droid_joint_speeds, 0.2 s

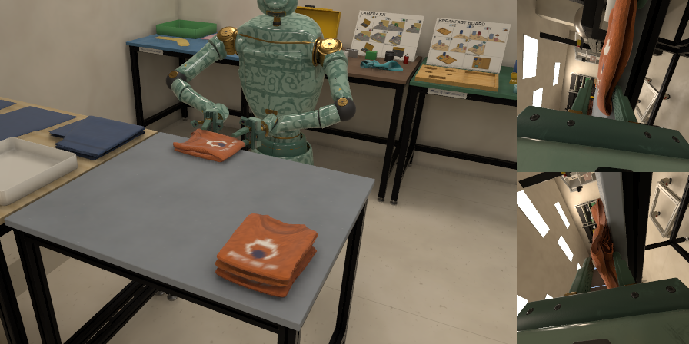R joints 74 32 -94 103 -20 -72 36, 646 -66 22, 96 27 -1, -1 1 -100, 34. L joints 74 32 -94 103 -19 -73 35, 649 67 21, 97 -25 0, 0 0 -100, 34. Torso joints 181. Base. Camera 2030 778 686, -81 -36 -45, -42 91 3

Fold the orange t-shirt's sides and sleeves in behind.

[0.01, -0.01, 0.01, -0.03, 0.01, 0.02, -0.01, 0.69, 0.01, 0.00, 0.01, -0.01, 0.01, 0.02, -0.01, 0.69, 0.000, 0.000, 0.000, 0.00]
